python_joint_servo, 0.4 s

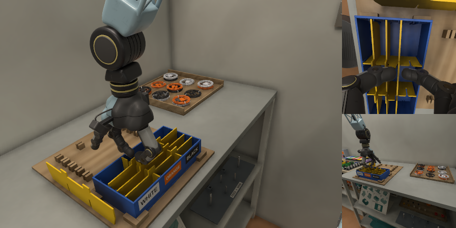R joints -21 30 -2 118 3 31 11, 591 199 952, 0 1 -100, 99 11 0, 9, tips 0 -18 158, 30 117 163, 0 15 161, -30 120 161. Torso joints 550. Base. Camera 180 476 1339, 62 -62 -49, -73 -68 -5
arm.servo_j([-0.375, 0.529, -0.027, 2.064, 0.048, 0.546, 0.197])
arm.gripper.move(0.009)
arm.move_thumb(0.000, -0.018, 0.158)
arm.move_index(0.030, 0.117, 0.163)
arm.move_middle(0.000, 0.015, 0.161)
arm.move_ring(-0.030, 0.120, 0.161)
torso.move(0.550)
base.move(0.000, 0.000, 0.000)

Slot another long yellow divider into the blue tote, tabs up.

arm.servo_j([-0.371, 0.511, -0.035, 2.067, 0.038, 0.546, 0.193])
arm.gripper.move(0.010)
arm.move_index(0.030, 0.125, 0.157)
arm.move_middle(0.000, 0.015, 0.160)
arm.move_ring(-0.030, 0.124, 0.158)
